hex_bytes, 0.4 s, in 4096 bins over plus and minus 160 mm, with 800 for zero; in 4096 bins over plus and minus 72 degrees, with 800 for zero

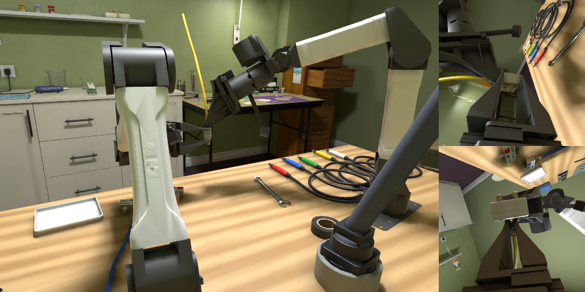R -21 181 741, -86 49 -13, 8 -13 -99, 11. L -30 203 706, 87 1 50, 8 99 -15, 27. Camera 363, 1 31 95, 100 -2 0

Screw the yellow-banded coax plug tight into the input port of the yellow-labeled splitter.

7D5818849B438259A9E657DC7FA7C78037EA7F9C60
